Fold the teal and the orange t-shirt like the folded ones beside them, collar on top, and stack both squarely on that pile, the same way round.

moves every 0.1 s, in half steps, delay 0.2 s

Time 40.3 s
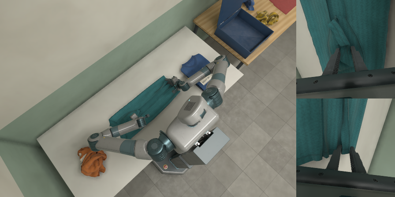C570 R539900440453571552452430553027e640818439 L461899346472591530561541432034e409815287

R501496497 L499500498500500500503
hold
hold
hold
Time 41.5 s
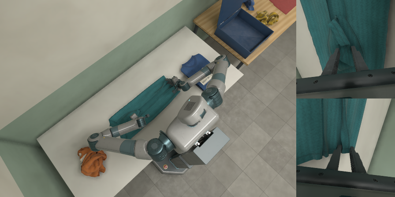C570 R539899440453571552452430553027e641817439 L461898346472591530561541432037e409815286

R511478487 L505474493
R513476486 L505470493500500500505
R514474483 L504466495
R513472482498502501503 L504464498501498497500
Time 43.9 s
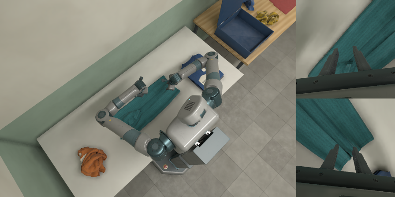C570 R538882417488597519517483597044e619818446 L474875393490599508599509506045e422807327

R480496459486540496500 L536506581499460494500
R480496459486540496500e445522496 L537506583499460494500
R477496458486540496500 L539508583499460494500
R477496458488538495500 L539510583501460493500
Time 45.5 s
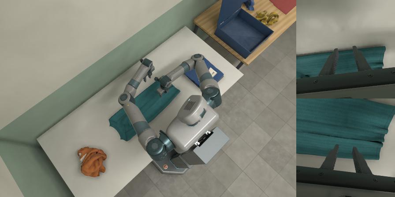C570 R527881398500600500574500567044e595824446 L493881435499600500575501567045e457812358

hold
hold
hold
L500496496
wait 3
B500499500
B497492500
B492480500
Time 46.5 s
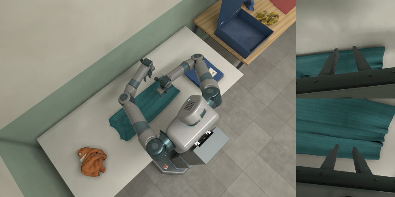C570 R527881398500600500574500567044e595824446 L493881435499600500575500567045e457811358

B487466500
B483455500
B480448500
B480447500
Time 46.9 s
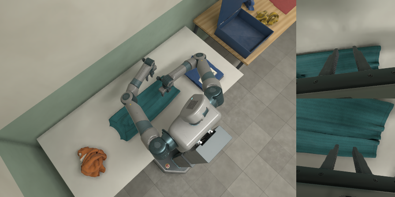C570 R534881400501600501574499567044e603824449 L500881438500600501575500567045e465811361

B482452500
B485460500
B489472500
B494486500
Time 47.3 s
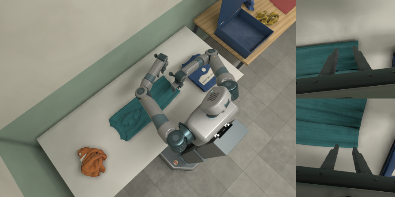C570 R558881410500600500574500567044e625824458 L524881448499600500575501567045e488811370

hold
hold
hold
hold
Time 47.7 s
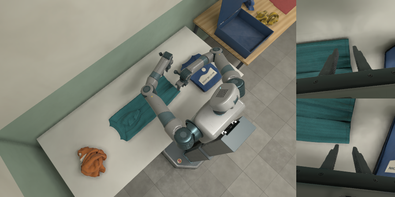C570 R566881413500600500574500567044e632824461 L532881450499600500575501567045e495812372

L509498500500500500500
hold
L498498496
hold
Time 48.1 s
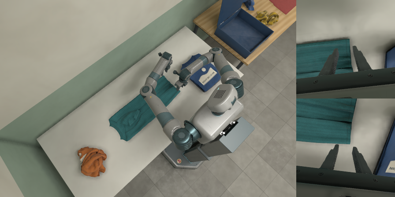C570 R565881412500600500574500567044e633824461 L531881450499600500575500567045e496811373

hold
hold
hold
R501500497 L501500497
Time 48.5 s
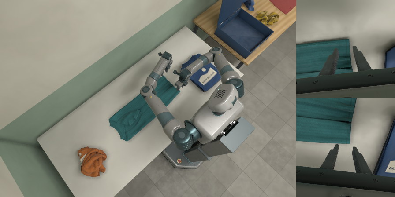C570 R565881412500600500574500567044e633824461 L531881450500600500574500567045e496812372

R498510496 L500508496
R496524497 L497524495
R492548498 L495548491
R487572498 L494572489500500500497
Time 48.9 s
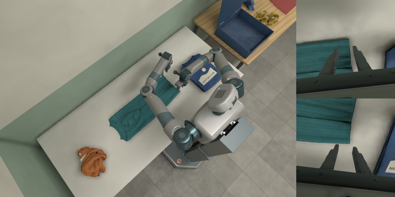C570 R565881412500600500574500567044e633824461 L531881450500600500575500567045e496812372

R483588498 L493588488
R483592498 L493592488
R486576499 L496576489
R490556499501502502500 L498554492
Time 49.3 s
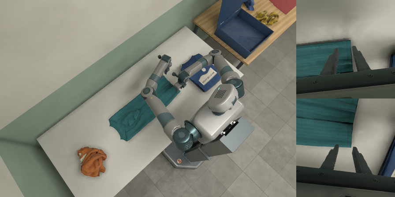C570 R564890413501600500574499567044e634829458 L530889449500600500574500567042e497817371

R496532497 L499530494
hold
R499504498501500502497
hold
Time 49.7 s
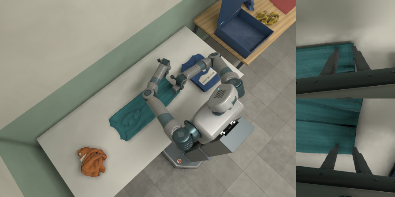C570 R562902413500600500574500567044e634834455 L530902448500600500575500567042e499823369

hold
hold
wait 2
R501498497500500500503
L499500498
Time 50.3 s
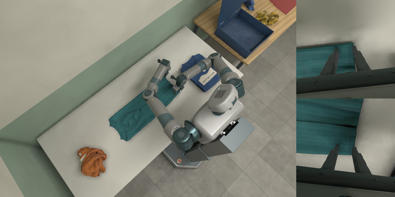C570 R561903413500600500574500567041e635834455 L530903448500600500575500567042e499823369

R501504497500500500497 L499506498
R501510497 L501510497
R501512497 L501512497
R499510498 L500510496
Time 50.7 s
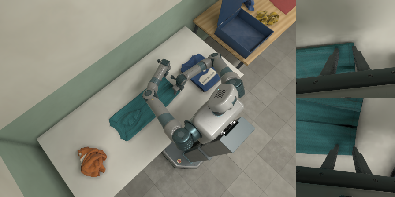C570 R561903413500600500574500567041e635834455 L530903448500600500575500567042e500823369

R499508498
R501504497 L498502496
hold
R501504497500500500503 L499504498
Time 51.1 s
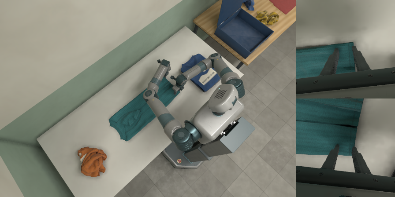C570 R561905413500600500574500567041e635835454 L530904448500600500575500567042e500824369

hold
hold
R501504497500500500497
hold
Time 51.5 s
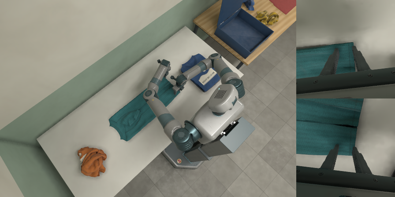C570 R561905413500600500574500567043e635835454 L530905448500600500575500567042e500824369

hold
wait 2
R498504496499500498496 L498504496499500498493
R497504495 L497504495
R494504494500500500494 L495504491500500500496
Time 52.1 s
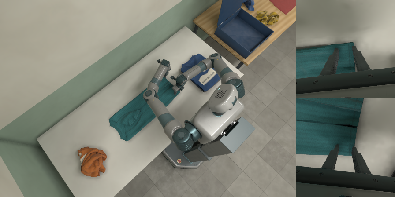C570 R561905413500600501574500567040e635835454 L530905448500600500575500567042e500824369

R494504494 L492504490
R493504492500500500496 L492504490500500500495
L492504490
R493504492500500500494 L493504492500500500495
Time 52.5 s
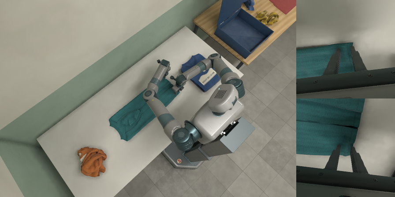C570 R561905412500600500575500567031e634835454 L529905448500600500575500567032e500824369

R493504492 L492504490
R495502491500500500496 L492504490500500500495
R495504491 L492504490
R495504491500500500494 L494506489498500501494
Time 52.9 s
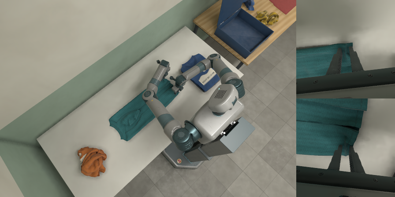C570 R560905412500600500575500567022e633836454 L529905447500600501575500567022e499824368

R493504492 L494506489
R493504492500500500494 L492504490500500500494
R492504490500500500494 L491504487500498500494
R492504490 L490504490
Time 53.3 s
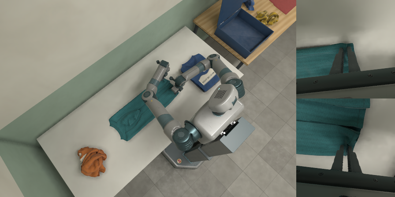C570 R559905411500600500574500567012e632836453 L528905446500600500575500566012e498824367

L492506490
hold
L497504495500500500490
hold
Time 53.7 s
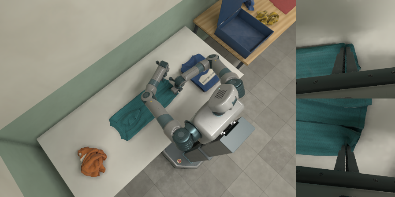C570 R558905410500600500574500567004e630837453 L527905445500600501574500567006e496825366

hold
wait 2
R498496496 L499498494
R496488493 L496488493497502499500
R494468489498500501495 L491470489
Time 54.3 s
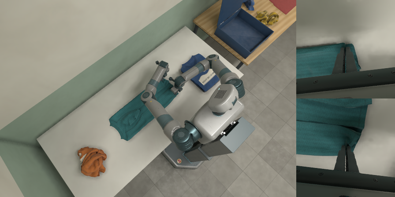C570 R558905410500600500574500567004e630837453 L526905445500600501574500567004e496825366

R491448484 L488448486
R488426479500500500500 L483426482
R482414471 L478412478
R477408467503500496500e427464513 L473408472501500497500
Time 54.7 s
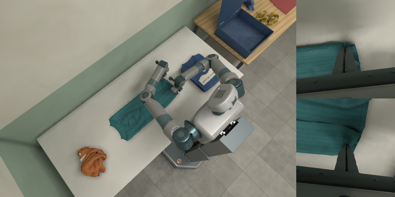C570 R557901409500600500574501567002e629836454 L525901444500600500575500567004e494824365

R473408463503500494500e409442521 L466408468503500496500
R469410460505500493500e393418525 L462410464503500494500
R466414455e385402523 L460414460503500494500
R464416451505500493500e379392517 L456416458503500494500
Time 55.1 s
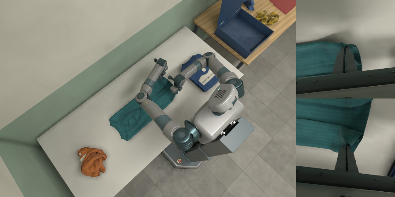C570 R554887404500600501574499567002e619831456 L521887440501600501575499567004e485818362

R462422448e380386507 L453422455503500494500
R462432452503500494500e389390497 L454430459504500495500
R467446457503500494500e408404494 L461444462504500495500
R475460468e435436490 L470460471
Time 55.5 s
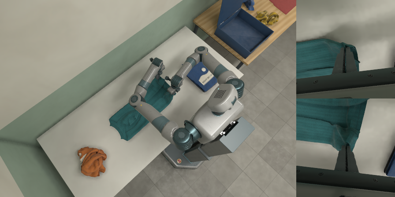C570 R548873397504600504574495567002e599814458 L514874434504600503574495567004e475814356

R483474477e460466490 L479474479
R491484487e480486493
Re492494498 L497492495
hold
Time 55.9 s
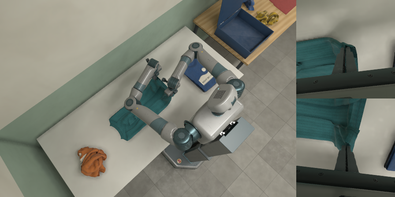C570 R544866391506600505574492567002e587802457 L509867429506600505574492566004e468811350

hold
hold
hold
hold
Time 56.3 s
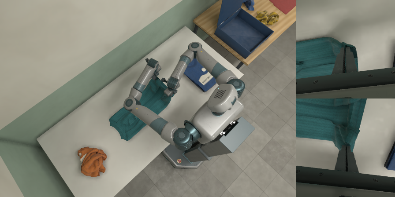C570 R543865390506600505574492567002e585801456 L508865429506600505574492566004e468811349

B500504500
B500513500
B500525500
R495500491502500499500 L493498492 B500536500
B500545500
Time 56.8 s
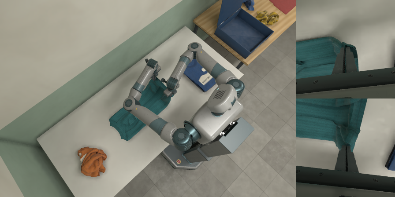C570 R541865389506600505574493567002e584801455 L506866427506600504574493566004e466811348

B500553501
B500559501
R503498501 B501562500
B501564500
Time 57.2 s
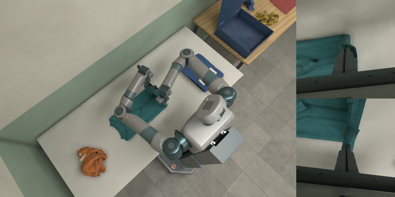C570 R524865373506600505574492567002e569801442 L489866412506600505574492567004e451811335

B500565500
B500563500
B500559501
B500554501
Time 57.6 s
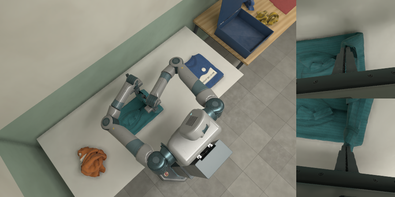C570 R503865355506600505574492567002e548801423 L468866393506600505574492567004e431811316

B500546500
B501537500
B500527501
B500517500
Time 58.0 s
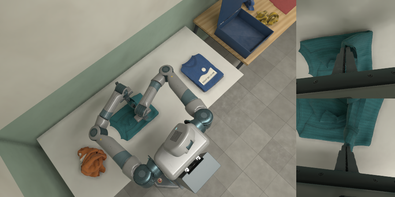C570 R486865339507600506574491567002e530801407 L451865377507600505574491567004e413811300

hold
hold
hold
hold
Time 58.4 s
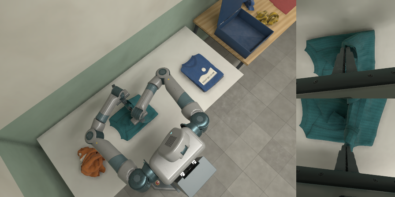C570 R481865335507600505574491567002e524801402 L446865374507600505574492567004e407811295

hold
hold
hold
hold
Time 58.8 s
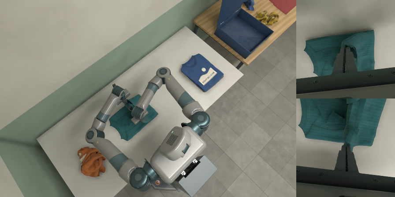C570 R482865336506600505574492567002e524801402 L447866374506600505574492567004e407811295

hold
hold
hold
hold
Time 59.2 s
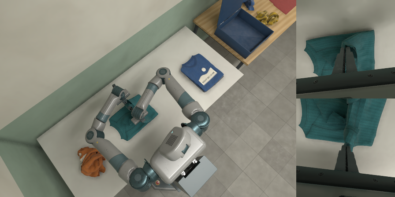C570 R482865336506600505574492567002e524801402 L447866374506600505574492567004e407811295

R498498496 L500498496
R496498493502500499500 L496498493502500499500
R488498486 L489498488
R482498480503500496500 L480498481503500496500
R474500473504500495500e449478473 L472498474504500495500
R467502466506500494500e434462468 L465500469506500494500
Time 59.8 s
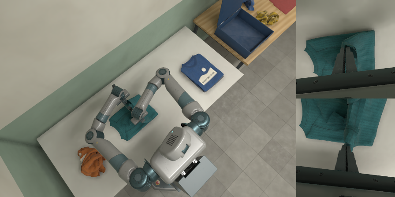C570 R481865335507600506574491567002e523801401 L446866373507600505574492567004e406811293

R462502460508500493500 L459502463509500491500
R456504453509500491500 L453504457509500491500
R453506453509500491500 L451506456510500490500
R453510453510500490500 L451508456510500490500
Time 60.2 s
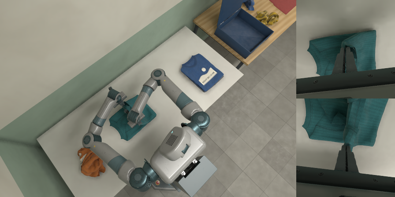C570 R476866330510599509573487567002e513797396 L441866369510599508574487566004e401812286

R455512456510500490500e425484434 L452512458509500488500
R456516458510500490500e427472435 L455516461509500488500
R461524462510500490500e435478436 L459524463510500490500
R463534466510500490500e444500435 L464534467510500490500
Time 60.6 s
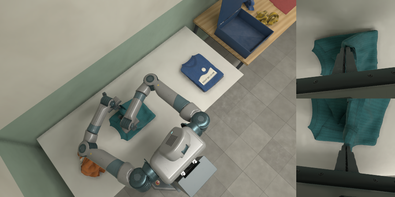C570 R468867323516598514573479565002e500796386 L433867362516598514573479565004e395815273

R466548468510500490500e450516434 L466546471510500490500
R469558469509500491500e457532435 L468558472510500490500
R471566473509500491500 L469566474510500490500
R475568475509500491500 L473570476510500490500
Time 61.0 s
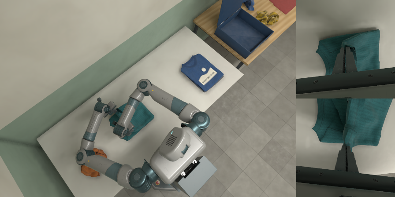C570 R461873317522595520571470564002e490794375 L426873356522596519571471564004e392819262

R478568478510500492500 L477568479510500490500
R482564480508500493500 L480564481
R484560484507500496500 L484558484506498494500
R488552486505500497500 L487552489504500495500
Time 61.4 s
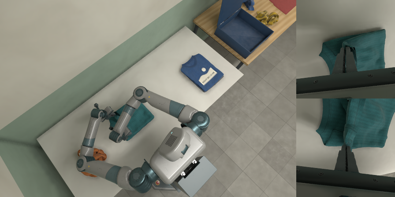C570 R457882313528593524569464562002e484801364 L421883353527593524569464562004e392826252

R491544489 L490546490505500497500
R493536492504498498500 L493536492504500498500
R497526495 L496526493
R498518496502500499500 L498516496502500499500
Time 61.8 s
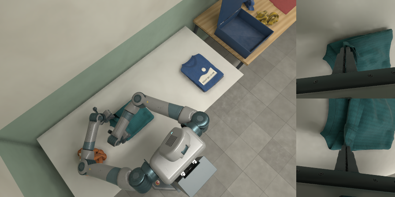C570 R454892310531591527568459561002e482807357 L418892350530591527568459561004e394830247

hold
hold
hold
hold
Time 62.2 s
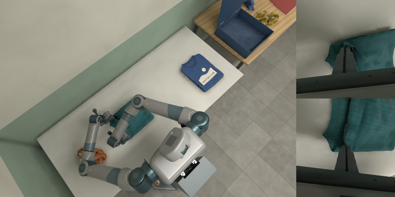C570 R453897310531591529567458560002e482809354 L417897349531591528568458561004e394832245

hold
hold
R504498500 L504498500
R505498502 L506498503
hold
R504498503
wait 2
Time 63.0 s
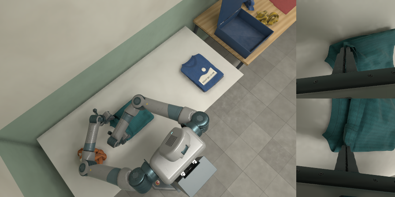C570 R453897310531591528568458560002e482809354 L418897350531591528568458560004e395832246

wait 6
R502496499500500500516 L502496499500500500514
R501494497500500500530 L501494497500500500528
R498492496 L498492496
R498490496 L498490496
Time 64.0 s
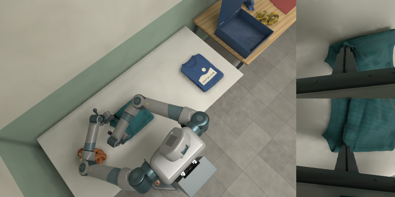C570 R453897310531591528568458560002e482809354 L418897350531591528567458560004e395832246

L500490496
R501494497
hold
R502496499 L503496501500500500503
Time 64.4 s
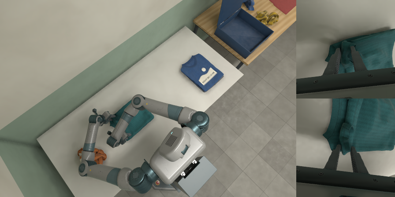C570 R453896309532591528567458560032e481809354 L417896349531591528567458560032e394831245

hold
hold
L503498501500500500497
hold
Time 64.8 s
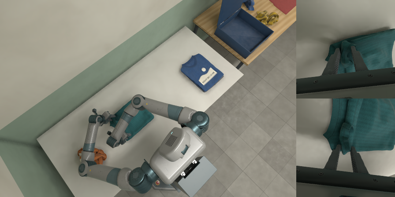C570 R453896309532591528568458560032e481809354 L417896349532591528567458560035e394831245

hold
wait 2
R502496499 L501494497
R501490497500500500503 L500490496500500500503
R497482495 L497482495e492486498
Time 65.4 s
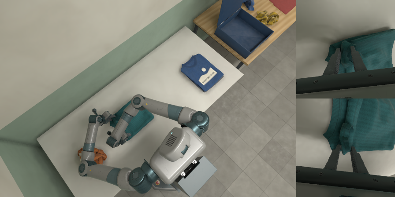C570 R453896309531591528567458560032e481809354 L417896349532591528567457560032e394831245

R495474491 L493474492
R491468489 L491466489
R489464488498500501503 L489462488498500501503
R490462490494500506500e496474509 L490462490494500506500
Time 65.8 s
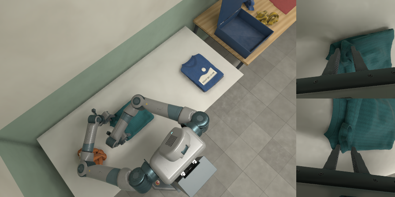C570 R452893308532591528567457560035e481808353 L416893348532590528567457560035e393830245

R492464490489500513500 L492464490489500513500
R494468494480500522500 L496468493480500522500
R497470495475500530503 L496468493474500531503
R498472496470500533500 L497470495469500535500
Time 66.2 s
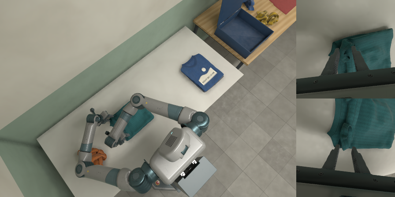C570 R450887306528593525569463562038e480804354 L414887347528593525569462562038e391826244

R497472495467500536500 L494472494467500536500
R497474495467500536500 L494474494467500536500
R499476494467500536500 L494476494467500536500
R500480496470500533500 L495478496471500534500
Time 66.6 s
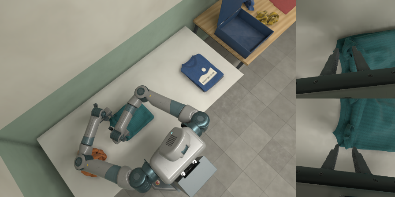C570 R449883306510599509574487566041e487802368 L413883346510599509574486566041e390820255

R503484496474500528503 L499482498475500530503
R501488497480500522500 L500488500481500524500
R502492499487500514500 L502492499486500517500
hold
